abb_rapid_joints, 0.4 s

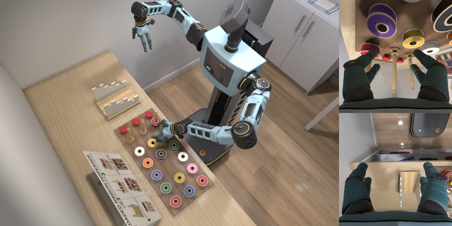R joints -63 73 88 122 97 -115 -73, 296 -454 288, 0 0 -100, 0 100 0, 112, tips 19 -66 131, 19 66 131, -19 66 131, -19 -66 131. L joints 98 34 -126 106 -118 21 126, 503 16 92, 36 -54 -77, 83 56 0, 72, tips 19 44 131, 19 -44 132, -19 -44 131, -19 44 131. Torso joints 694. Base. Camera 860 525 1333, -33 -40 -86, -81 59 4
T_ROB_R: MoveAbsJ [-62.6,73.1,88.5,122.3,97.1,-115.0,-72.9], vmax, fine, tool0;
T_ROB_R: g_MoveTo 111.7;
T_ROB_R: Set_thumb [18.6,-65.8,131.2];
T_ROB_R: Set_index [18.6,65.7,131.2];
T_ROB_R: Set_middle [-18.6,65.7,131.2];
T_ROB_R: Set_ring [-18.6,-65.7,131.2];
T_ROB_L: MoveAbsJ [98.4,33.9,-125.7,106.3,-118.2,21.2,125.9], vmax, fine, tool0;
T_ROB_L: g_MoveTo 72.4;
T_ROB_L: Set_thumb [18.6,44.4,131.3];
T_ROB_L: Set_index [18.6,-44.2,131.6];
T_ROB_L: Set_middle [-18.6,-44.0,131.2];
T_ROB_L: Set_ring [-18.6,43.9,130.9];
Set_torso [694.5];
Set_base [0.0,0.0,0.0];

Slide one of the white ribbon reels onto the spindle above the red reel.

T_ROB_R: MoveAbsJ [-62.6,73.2,88.6,122.2,97.2,-115.2,-72.8], vmax, fine, tool0;
T_ROB_L: MoveAbsJ [91.2,27.8,-118.0,81.8,-81.5,23.2,85.1], vmax, fine, tool0;
T_ROB_L: g_MoveTo 72.2;
T_ROB_L: Set_thumb [18.6,44.2,131.3];
T_ROB_L: Set_index [18.6,-43.8,131.6];
T_ROB_L: Set_middle [-18.6,-44.1,131.4];
T_ROB_L: Set_ring [-18.6,44.0,130.9];
Set_torso [693.4];
Set_base [0.0,0.1,0.0];
